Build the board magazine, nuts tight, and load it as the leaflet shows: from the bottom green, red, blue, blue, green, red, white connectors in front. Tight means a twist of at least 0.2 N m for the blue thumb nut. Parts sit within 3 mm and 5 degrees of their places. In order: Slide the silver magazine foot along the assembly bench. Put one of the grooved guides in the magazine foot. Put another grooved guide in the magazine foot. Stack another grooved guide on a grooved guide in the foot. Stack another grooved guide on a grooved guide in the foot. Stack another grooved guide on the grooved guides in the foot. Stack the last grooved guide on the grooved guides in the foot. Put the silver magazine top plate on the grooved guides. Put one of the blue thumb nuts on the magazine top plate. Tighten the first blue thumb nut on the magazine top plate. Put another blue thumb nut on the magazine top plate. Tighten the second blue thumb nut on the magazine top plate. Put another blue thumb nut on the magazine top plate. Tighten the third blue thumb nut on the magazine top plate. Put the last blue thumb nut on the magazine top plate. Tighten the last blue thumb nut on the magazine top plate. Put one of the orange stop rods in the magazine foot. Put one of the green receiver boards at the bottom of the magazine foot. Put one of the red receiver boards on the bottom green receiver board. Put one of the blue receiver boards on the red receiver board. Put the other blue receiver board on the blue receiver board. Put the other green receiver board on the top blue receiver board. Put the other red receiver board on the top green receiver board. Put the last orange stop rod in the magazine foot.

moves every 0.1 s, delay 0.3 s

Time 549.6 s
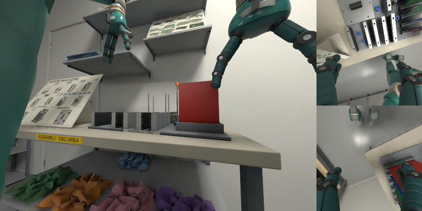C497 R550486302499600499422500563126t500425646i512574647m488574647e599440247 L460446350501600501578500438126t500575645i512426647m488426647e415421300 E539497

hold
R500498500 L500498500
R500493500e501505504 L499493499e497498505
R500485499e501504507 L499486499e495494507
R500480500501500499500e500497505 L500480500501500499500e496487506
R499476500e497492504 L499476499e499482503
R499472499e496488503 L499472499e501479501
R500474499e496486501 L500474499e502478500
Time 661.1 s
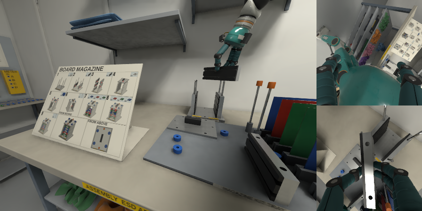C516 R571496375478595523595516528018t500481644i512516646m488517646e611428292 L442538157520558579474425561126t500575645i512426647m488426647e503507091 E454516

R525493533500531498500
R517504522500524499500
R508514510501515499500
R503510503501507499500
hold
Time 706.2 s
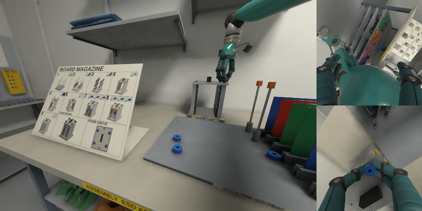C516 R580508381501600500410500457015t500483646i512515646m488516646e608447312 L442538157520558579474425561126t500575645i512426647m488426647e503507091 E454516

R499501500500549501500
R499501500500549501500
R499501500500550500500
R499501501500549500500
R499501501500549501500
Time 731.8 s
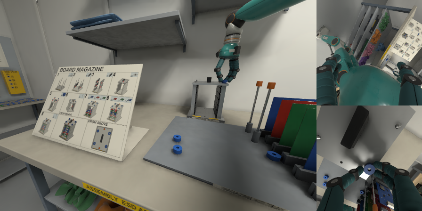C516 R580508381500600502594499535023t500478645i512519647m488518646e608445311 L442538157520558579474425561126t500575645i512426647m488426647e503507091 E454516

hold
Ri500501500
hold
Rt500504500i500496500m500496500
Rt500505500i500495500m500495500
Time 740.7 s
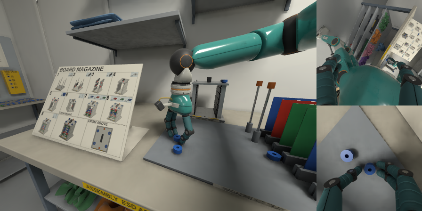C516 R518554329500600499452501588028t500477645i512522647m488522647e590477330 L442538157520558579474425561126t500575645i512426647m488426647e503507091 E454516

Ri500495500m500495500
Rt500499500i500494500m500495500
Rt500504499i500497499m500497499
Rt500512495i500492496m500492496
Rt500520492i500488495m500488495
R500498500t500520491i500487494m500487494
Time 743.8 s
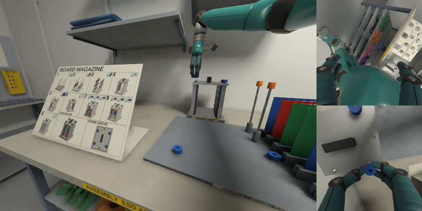C516 R549503393501600501448501415014t500484644i512514646m488517646e586464331 L442538157520558579474425561126t500575645i512426647m488426647e503507091 E454516

hold
hold
R501502501499500501500t500517493i500489496m500484493
R501504501
R501505501
R501504501
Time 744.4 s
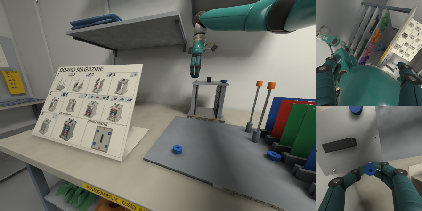C516 R549503394501600501448501415014t500484644i512514645m488517646e585464331 L442538157520558579474425561126t500575645i512426647m488426647e503507091 E454516

R501504500499500500500
R500504500t500514494i500493497m500485494
R500505500
R500505500
R500504500t500511496i500495499m500488496
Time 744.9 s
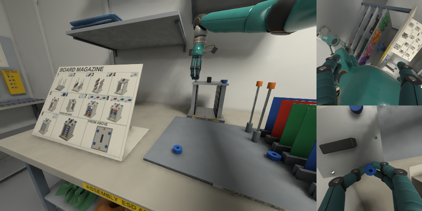C516 R550506394501600499448499415013t500484644i512513646m488517646e585465331 L442538157520558579474425561126t500575645i512426647m488426647e503507091 E454516

R500503500
hold
Ri500494498
hold
hold
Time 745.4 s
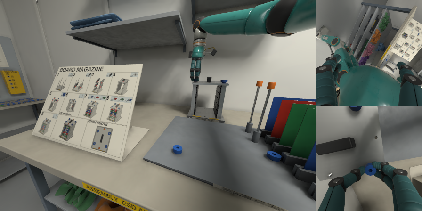C516 R550508394501600499448499415015t500483645i512514646m488517646e586466331 L442538157520558579474425561126t500575645i512426647m488426647e503507091 E454516

R500501500500504500500
R499501500500508500500
R499501500500513500500t500513495i500492497m500487495
R498501499500518500500t500515494i500490497m500486495
R498501499500525500500t500516493i500489496m500485494
R498501500500532501500i500490496
R498501500500541501500
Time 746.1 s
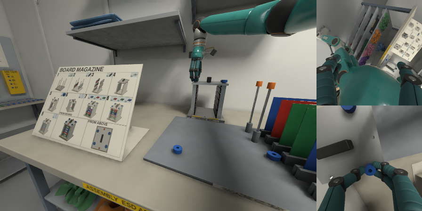C516 R550508394501600499436499423015t500483645i512515646m488516646e586466331 L442538157520558579474425561126t500575645i512426647m488426647e503507091 E454516

R498501500500549500500
R498501501500552500500
R498501501500553501500
R499501501500552501500
R499501501500552501500e502497499
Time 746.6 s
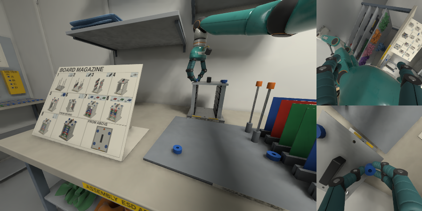C516 R550508393500600499401500487015t500483645i512514646m488516646e586466331 L442538158520558579474425561126t500575645i512426647m488426647e503507091 E454516

R499501502500553500500
R499501502500552500500
R499501502500553501500
R500501502500553501500
R500501502500552500500i500492497m500487495
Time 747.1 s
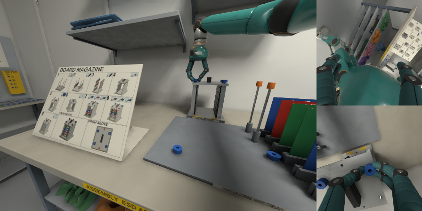C516 R549508393500600499435500576015t500483645i512514646m488515646e587466331 L442538158520558579474425561126t500575645i512426647m488426647e503507091 E454516

R500501502501552500500
R500501502501553500500e501497500
R501501502500553501500
R501501502500553501500
R501501501500553500500
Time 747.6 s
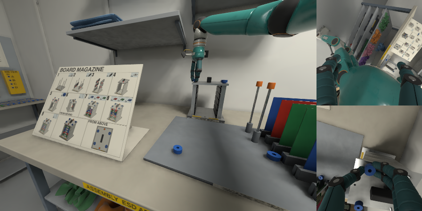C516 R549508393500600500527500596015t500483645i512514646m488516646e587466331 L442538158520558579474425561126t500575645i512426647m488426647e503507091 E454516

R501501501500553500500
R501501501500553500500
R501501501500552500500
R501501500500552500500e500497499
R501501500500551501500
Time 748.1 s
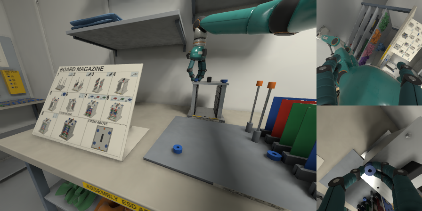C516 R549508393500600501596500529015t500483645i512514646m488516646e587465331 L442538158520558579474425561126t500575645i512426647m488426647e503507091 E454516

R501501500500548501500
R501501500499530500500
R501501499499510500500
hold
R500501499500500500500
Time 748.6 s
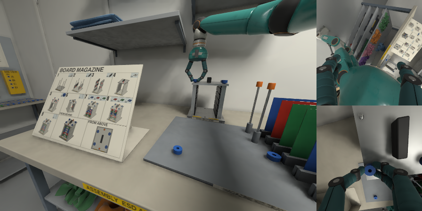C516 R549509394500600501581500441015t500483645i512514646m488516646e587466331 L442539157520558579474425561126t500575645i512426647m488426647e503508091 E454516

hold
Rt500513495i500494498m500490496
R500500499500496500500t500504499i500498500m500497499
R501500499500493500500t500499500i500501500m500501500
R501499499500488500500t500498500i500502500m500502500
R500499500500481499500t500497500i500504500m500504500
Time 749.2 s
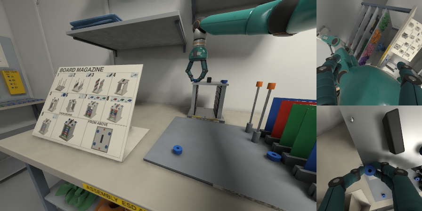C516 R549509394501600500579500438015t500483645i512515646m488516646e587466331 L442539157520558579474425561126t500575645i512426647m488426647e503507091 E454516

R500499500500467499500t500497500i500505500m500505500
R500500500500454500500t500496499i500506500m500506500
R500500500500449500500
R500500500500449500500t500497500
R499500500500449500500t500499500i500502500
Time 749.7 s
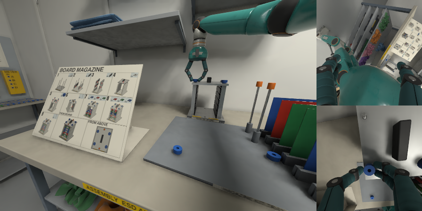C516 R549508394501600501597499476024t500478646i512519646m488520646e587466331 L442539157520558579474425561126t500575645i512426647m488426647e503507091 E454516

R499500500500448500500
R500500500501447500500e503496498
R500500500501448500500
R501499500500448500500
R500500500500448499500
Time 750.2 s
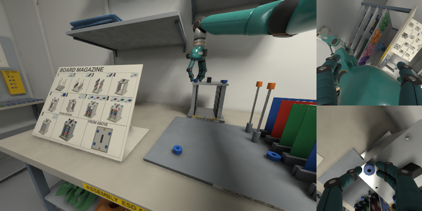C516 R549508394500600501574500568031t500475645i512523646m488524646e587466330 L442539157520558579474425561126t500575645i512426647m488426647e503507091 E454516

R500500500500448499500
R500500500500448500500
R500500500500448500500
R500500500501449499500
R500500500501448499500
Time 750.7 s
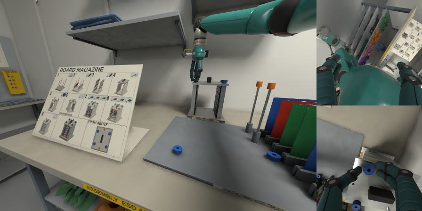C516 R549508393499600500483500599031t500475645i512523646m488524646e587466331 L442539157520558579474425561126t500575645i512426647m488426647e503507091 E454516

R500500500500448500500
R500500500500449500500e499498501
R500500500500448500500
R500500500500448499500
R500500500500448499500
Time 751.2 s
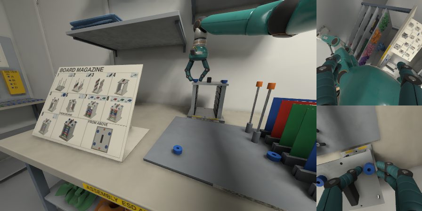C516 R549508394499600500409499541031t500475645i512523646m488524646e587466331 L442539157520558579474425561126t500575645i512426647m488426647e503507091 E454516

R500500500500448500500
R500500500500448500500
R500500500501448500500
R500500500501448500500e501497500
R500500500500448499500
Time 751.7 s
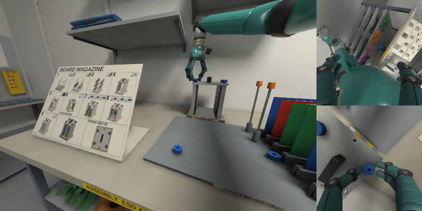C516 R549508394500600499416499446031t500475645i512523646m488524646e586466331 L442538157520558579474425561126t500575645i512426647m488426647e503507091 E454516

R499501500500448499500
R499502500501447500500
R500502500501451500500
R501501500500470500500
R500500500
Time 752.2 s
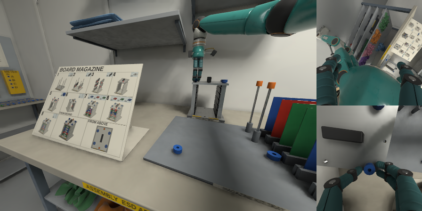C516 R549508394501600499500499400031t500475645i512523646m488524646e586466331 L442538157520558579474425561126t500575645i512426647m488426647e503507091 E454516

hold
hold
Rt500503500i500497500m500497500
R500500500500502500500t500504500i500496500m500496500
R500500500500505500500
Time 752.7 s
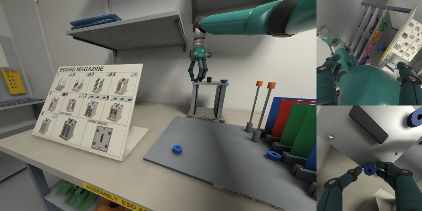C516 R549508394501600500535500406031t500475645i512523646m488524646e586466331 L442538157520558579474425561126t500575645i512426647m488426647e503507091 E454516

R500500500500507500500t500504500i500496500m500496500
R500500500500511500500t500504500i500496500m500496500
R500500500500518500500t500504500m500496500
R500500500500532500500t500499500i500496500m500496500
R500500500499545500500i500501500m500496500e499497499
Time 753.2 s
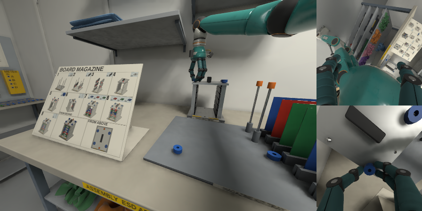C516 R549508394501600500521500402020t500481645i512518646m488518646e586466331 L442538157520558579474425561126t500575645i512426647m488426647e503507091 E454516

R500501500499551500500m500496500
R500500500500552500500t500505499i500498500m500499500
R500501500500551500500t500512496i500492497m500494497
R501500500500552501500t500517494i500488496m500490496
R500500500500552501500t500514495i500491497m500491496
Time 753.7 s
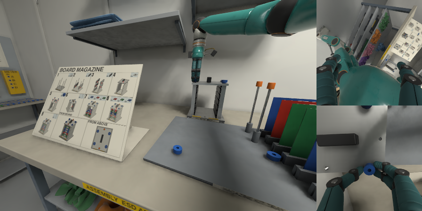C516 R549508394501600499446500416021t500479645i512518646m488516647e586466331 L442539157520558579474425561126t500575645i512426647m488426647e503507091 E454516

R500500499500552500500
R500500499499552500500t500512496
R499500500499552501500
R499500500500551501500t500514494i500490496m500490496e502497499
R499500499500551500500t500516494i500489496m500489496
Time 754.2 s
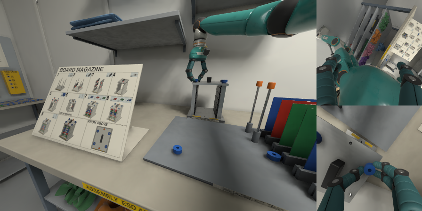C516 R550509394500600499400500499018t500481645i512516646m488516646e586466331 L442538157520558579474425561126t500575645i512426647m488426647e503507091 E454516

R499500500500551500500t500515495i500490497m500490497
R499500500500552501500t500516494i500489496m500489496
R499500500500552501500t500517493i500488496
R499500501500552501500
R499500501500552501500
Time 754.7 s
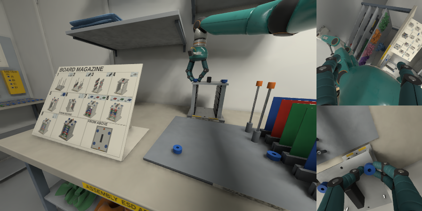C516 R550508393499600500443500582017t500481645i512516646m488515646e587466331 L442538158520558579474425561126t500575645i512426647m488426647e503507091 E454516

R499500501500552500500
R499500501500552500500e501497498
R499500501500551500500
R499500502500551501500
R499500502500552501500
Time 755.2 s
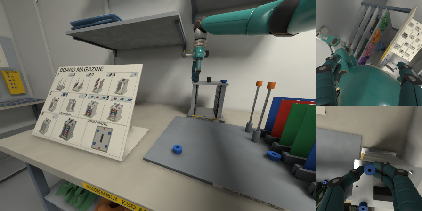C516 R549509393500600500546500589017t500481645i512516646m488515646e587466330 L442538158520558579475425561126t500575645i512426647m488426647e503507091 E454516

R500500502500552500500
R500500502500551500500
R500500502501551500500
R500500502500552500500
R501500502500552500500e499497500
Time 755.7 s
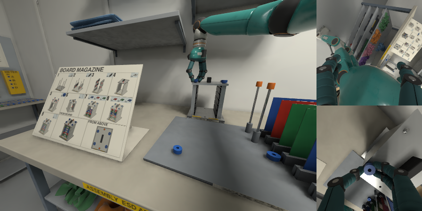C516 R549509393500600500599500511017t500481645i512516646m488515646e587466331 L442539157520558579474425561126t500575645i512426647m488426647e503507091 E454516

R501500501500549500500
R501500501500530500500
R501500501500511500500
Rt500515494i500489496m500490496
Rt500517493i500488495m500488495
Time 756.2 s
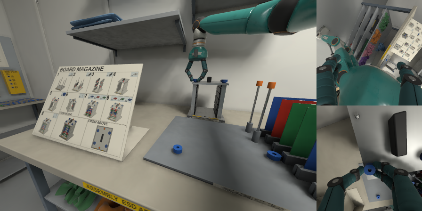C516 R549508393501600500580499441017t500481645i512516646m488515646e587465331 L442538158520558579474425561126t500575645i512426647m488426647e503507091 E454516

Rt500513495i500491497m500491497
R501499501500497500500t500504499i500497499m500497499
R501498501500493500500t500499500i500501500m500501500
R501498501501488500500t500498500i500502500m500502500
R501498501501482500500t500497500i500503500m500503500
R501498500500468500500t500496500i500504500m500504500
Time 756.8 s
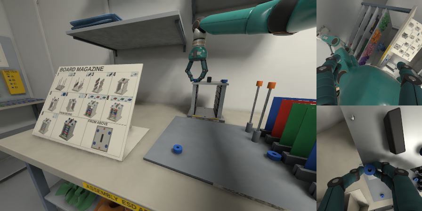C516 R549508393501600500581499442018t500481645i512517646m488516646e587465331 L442538158520558579474425561126t500575645i512426647m488426647e503507091 E454516

R500500500500455500500
R500501500500449500500t500499500i500504500m500504500
R500500500500448499500t500499500m500503500
R500500500500448499500
R500500500500448500500
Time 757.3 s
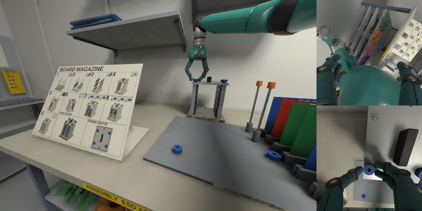C516 R549508394500600501600500496028t500476646i512521647m488520646e587465331 L442538157520558579474425561126t500575645i512426647m488426647e503507091 E454516

R500500500500448500500m500501500e501496499
R500500500501448500500
R500499500501448500500
R500500499500448500500
R500500500500449499500
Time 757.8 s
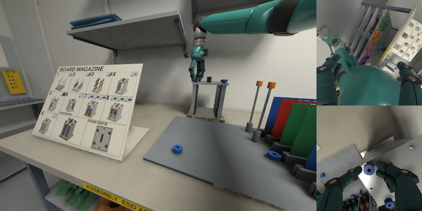C516 R549508394500600501558499581030t500475646i512523647m488523647e587464330 L442538157520558579474425561126t500575645i512426647m488426647e503507091 E454516

R500501500500448499500
R500500500500448500500
R500500500500448500500
R500500500500448499500
R500500500500448499500
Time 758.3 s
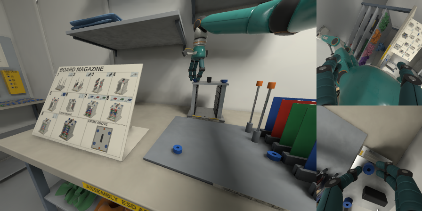C516 R549508393499600500464500593031t500475646i512523647m488523647e587465331 L442538157520558579474425561126t500575645i512426647m488426647e503507091 E454516

R500500500500449500500
R500500500500448500500e499497500
R500500500501447500500
R500499500501448500500
R500500500500448499500
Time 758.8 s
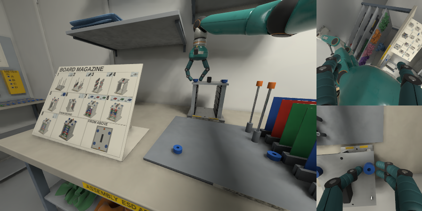C516 R549508393499600499402500521031t500475646i512523647m488523647e586466331 L442538157520558579474425561126t500575645i512426647m488426647e503507091 E454516

R500500500500448499500
R499500500500449500500
R499500500500449500500
R500501500501448500500
R500501500501448500500
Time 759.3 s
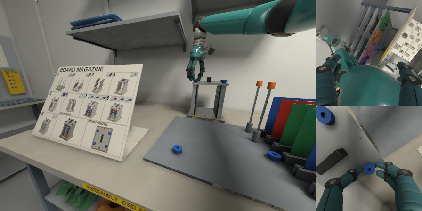C516 R549508393500600499436499423031t500475646i512523647m488523647e586466331 L442538157520558579474425561126t500575645i512426647m488426647e503507091 E454516

R500501500500448499500e501497498
R500501500500452499500
R500500500500470500500
R500501500
hold
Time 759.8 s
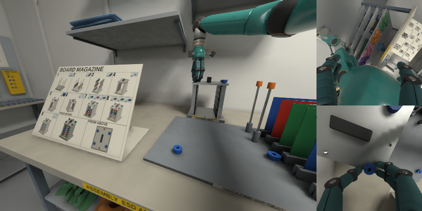C516 R549508393501600500520499402031t500475646i512523647m488523647e586465331 L442538157520558579474425561126t500575645i512426647m488426647e503507091 E454516

hold
R500500500500501500500t500504500i500496500m500496500
R500500500500502500500t500505500i500495500m500495500
R500500500500504500500t500505500
R500500500500507500500t500505500i500495500m500495500
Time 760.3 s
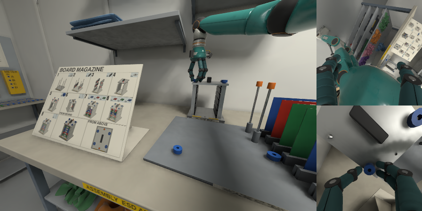C516 R549508393501600500536499407030t500476646i512523647m488523647e586466331 L442538157520558579474425561126t500575645i512426647m488426647e503507091 E454516

R500500500500512500500t500501500i500495500m500495500
R501500500500518500500i500495500m500495500
R501500500500532500500i500500499m500495500
R500500500500545500500t500506498i500497499m500498499
R500501500500550500500t500513496i500494498m500493497
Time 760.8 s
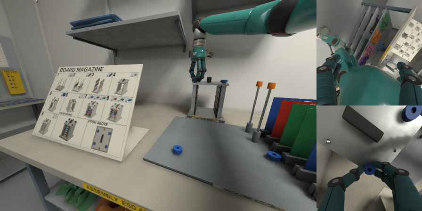C516 R549508393501600500517499401020t500479646i512517647m488516647e586466331 L442538157520558579474425561126t500575645i512426647m488426647e503507091 E454516

R500501500500551501500t500519493i500488496m500488495
R500500500500552501500t500519492i500488495m500486494
R499500500499552500500i500488495
R499500500499552500500e499497500
R499500500500551501500i500488496
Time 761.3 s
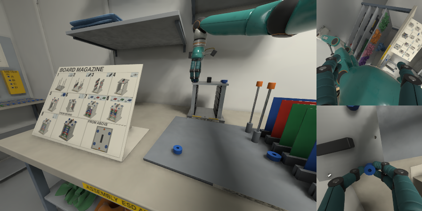C516 R550509394500600500431500427017t500482646i512516646m488516647e587466331 L442538157520558579474425561126t500575645i512426647m488426647e503507091 E454516

R499500500500552501500m500486495
R499499501500552501500
R499500501500551500500
R499500501500552500500
R499500501500552501500
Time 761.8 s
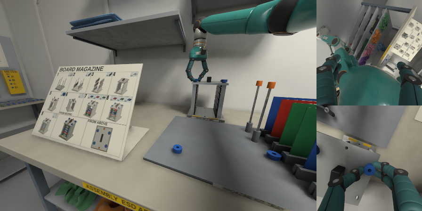C516 R549508393499600499402500517017t500482645i512515646m488516646e587465331 L442538158520558579474425561126t500575645i512426647m488426647e503507091 E454516

R499500501500552501500
R500500501500553501500
R500500501500552500500
R500500501500552500500e500496500
R500500501500552500500
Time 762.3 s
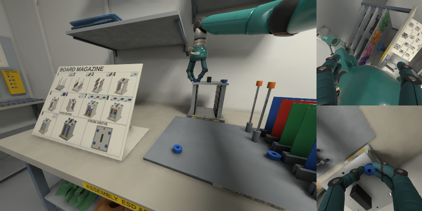C516 R549508393499600500460500592017t500481645i512515646m488516646e587466331 L442538158520558579474425561126t500575645i512426647m488426647e503507091 E454516

R500500501500551501500
R500500501500552500500
R500500501500552500500
R500500501500552500500
R501500501500552500500
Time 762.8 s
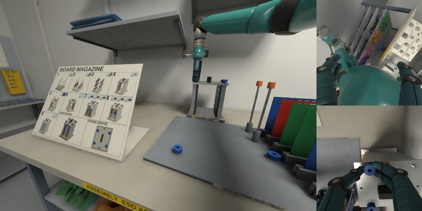C516 R549508393500600500554500584017t500481645i512515646m488516646e587465331 L442538158520558579474425561126t500575645i512426647m488426647e503507091 E454516

R501500501500552501500
R501500500500552501500
R501500500500552500500e499497501
R500500500500552500500
R500500500500548500500
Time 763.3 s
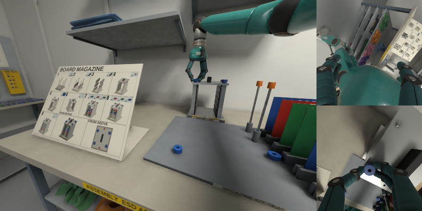C516 R549508393500600501600500501017t500481645i512515646m488516646e587466331 L442538158520558579474425561126t500575645i512426647m488426647e503507091 E454516

R500500500500530500500t500516494i500491497m500487495
Rt500515494i500492497m500488495
Rt500513495i500493498m500489496
hold
Rt500510496i500495498m500492497
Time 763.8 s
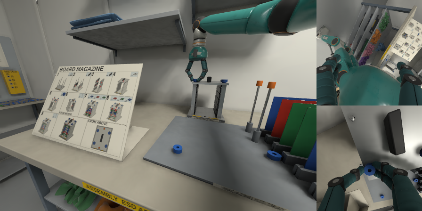C516 R549508394501600501579499439017t500481645i512515646m488516646e587465331 L442538157520558579474425561126t500575645i512426647m488426647e503507091 E454516

R501499500500497500500t500503499i500498499m500497499
R501498500500494500500t500499500i500501500m500501500
R500498500500489500500t500498500i500502500m500502500
R500498500500482500500t500497500i500503500m500504500
R500499500500468500500t500497500i500504500m500504500
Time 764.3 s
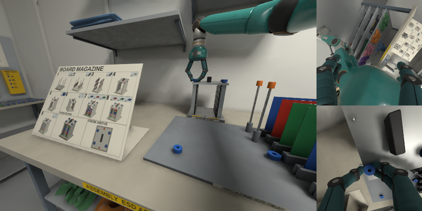C516 R549508393501600501583499445020t500479646i512517647m488517647e587465331 L442538157520558579474425561126t500575645i512426647m488426647e503507091 E454516

R500500500500455500500t500496500i500506500m500505500
R500500500500449500500t500498500
R500500500500448500500
R500500500500448500500e500497500
R500500500500448500500
